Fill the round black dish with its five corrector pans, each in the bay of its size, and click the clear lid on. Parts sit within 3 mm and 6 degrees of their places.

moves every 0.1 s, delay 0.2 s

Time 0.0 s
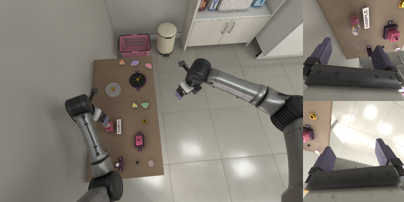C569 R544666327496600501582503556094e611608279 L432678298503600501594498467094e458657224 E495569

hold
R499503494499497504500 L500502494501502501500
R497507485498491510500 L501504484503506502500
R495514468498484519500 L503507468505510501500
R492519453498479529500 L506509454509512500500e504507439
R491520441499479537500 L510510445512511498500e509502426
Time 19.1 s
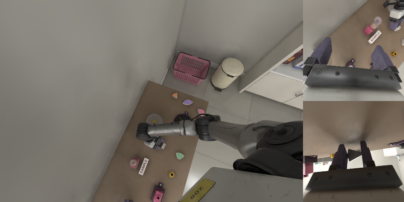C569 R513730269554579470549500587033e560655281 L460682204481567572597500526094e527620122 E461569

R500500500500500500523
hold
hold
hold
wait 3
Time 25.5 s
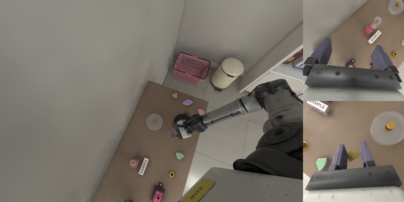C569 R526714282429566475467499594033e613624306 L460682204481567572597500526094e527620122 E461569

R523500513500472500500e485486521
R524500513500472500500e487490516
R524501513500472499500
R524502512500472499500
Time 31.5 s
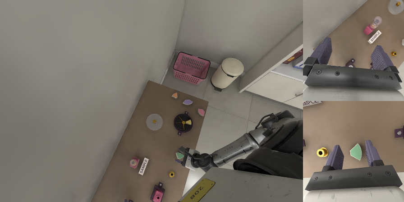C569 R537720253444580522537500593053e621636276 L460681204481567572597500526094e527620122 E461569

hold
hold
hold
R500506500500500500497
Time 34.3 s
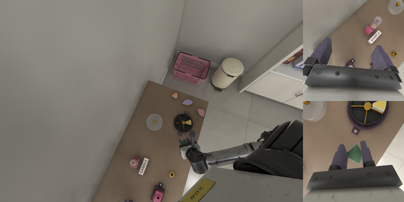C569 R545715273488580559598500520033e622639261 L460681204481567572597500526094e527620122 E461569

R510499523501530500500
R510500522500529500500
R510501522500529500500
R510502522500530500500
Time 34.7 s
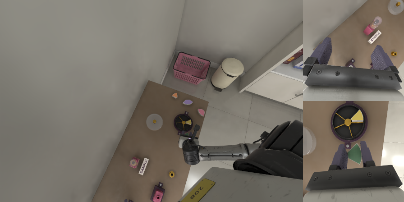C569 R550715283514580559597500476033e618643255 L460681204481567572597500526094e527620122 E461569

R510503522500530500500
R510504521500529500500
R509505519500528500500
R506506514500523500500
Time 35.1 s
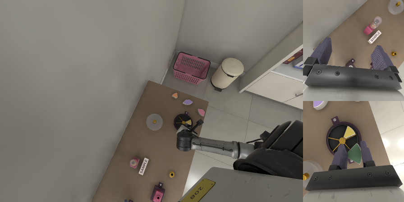C569 R554716293537580547578500438033e611647252 L460681204481567572597500526094e527620122 E461569

R504507509500516500500
R502508504500509500500
R501507501
R500505500
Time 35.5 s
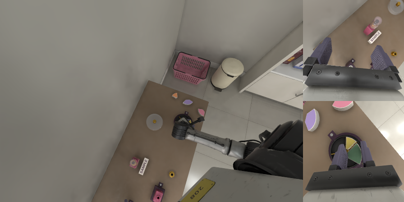C569 R557719298550580533556500417033e603652251 L460681204481567572597500526094e527620122 E461569

R500502500
hold
hold
R500504500
R500507500
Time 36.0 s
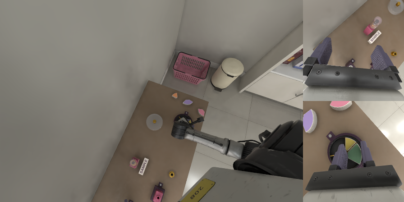C569 R557721298550580533555500416033e602652251 L460681204481567572597500526094e527620122 E461569

R500508500
R500506500
R500505500
R500505500
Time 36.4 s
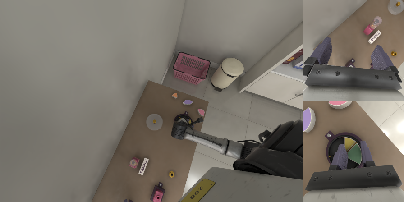C569 R557723298550580533555500417033e601653251 L460681204481567572597500526094e527620122 E461569

R500505500
R500504500
hold
hold
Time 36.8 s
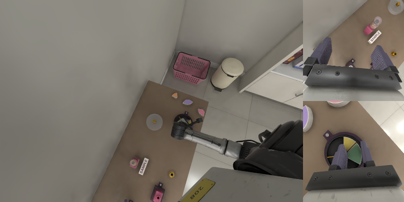C569 R557725298550580533555500417033e600653251 L460681204481567572597500526094e527620122 E461569

hold
R500500500500500500510
R500500500500500500508
hold
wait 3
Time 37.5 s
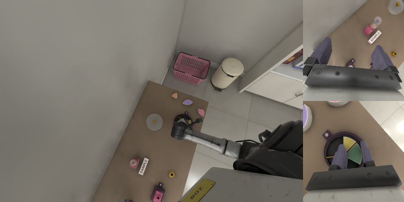C569 R557726298550580533555500417035e600653251 L460681204481567572597500526094e527620122 E461569

R500497500
R500492500
R500487503501500499503
R498484509501500498500
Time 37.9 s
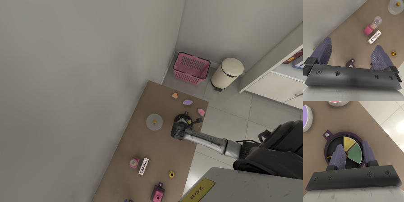C569 R557725298550580533555500417041e600653251 L460681204481567572597500526094e527620122 E461569

R494483522502501497507
R490484538503501496500
R486487550504502495503
R485492554504502494500
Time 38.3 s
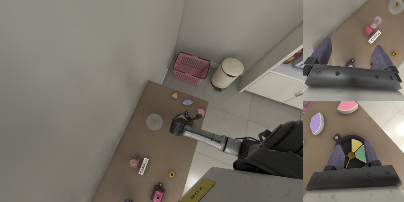C569 R555718304553578534555500416048e600653253 L460681204481567572597500526094e527620122 E461569

R485496554504502494503
R486499553503502494500
R485501553503501494500
R485504553504501495500
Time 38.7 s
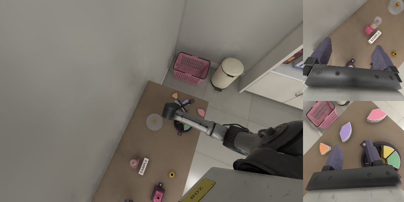C569 R549715327560571537552500415054e589655267 L460681204481567572597500526094e527620122 E461569

R487507545503501496500
R491509533502501497500
R495509518502500498500
R498509507501500499500
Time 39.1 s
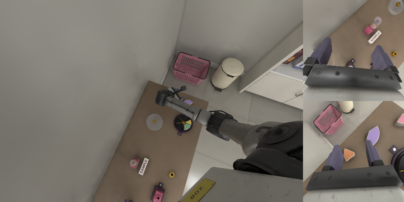C569 R544717347566565538550500414054e573654282 L460681204481567572597500526094e527620122 E461569

R500507500
hold
R500501499
hold
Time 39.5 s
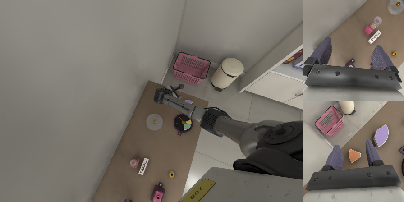C569 R543720351567563539550500413054e567654286 L460681204481567572597500526094e527620122 E461569

hold
R499507502500500500496
R499513503500500500494
R498514503
R500512501
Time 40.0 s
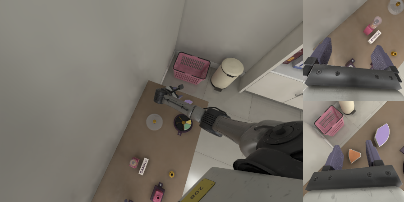C569 R543723351567563539550500413054e566653286 L460681204481567572597500526094e527620122 E461569

R500509500
R500505500500500500480
hold
R500501500
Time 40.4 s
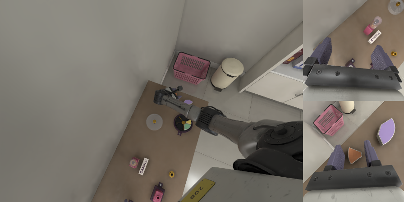C569 R542727351567563539550500413044e562653287 L460681204481567572597500526094e527620122 E461569

hold
R500500500
R500496500
R500491499500499500500
R501485498500497500500
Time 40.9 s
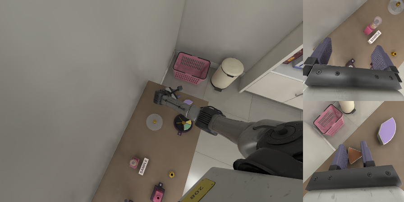C569 R542727351567563539550500413033e561653287 L460682204481567572597500526094e527620122 E461569

R501482493500494500500
R501479480500490500500
R502478467500486500500
R504483458500484500500
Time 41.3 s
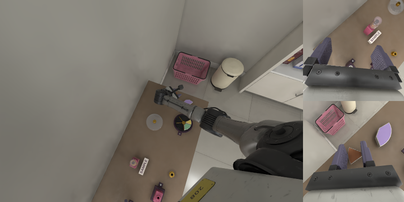C569 R542722350565563542554500416033e568654285 L460681204481567572597500526094e527620122 E461569

R504490455500484499500
R503496454500484499500
R502499453500484500500
R503503453500484500500
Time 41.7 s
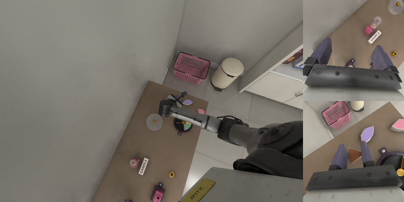C569 R543714334555563555571500429033e586654275 L460681204481567572597500526094e527620122 E461569

R503507456500485500500
R502509465500488500500
R501510478500492500500
R500510490500496500500
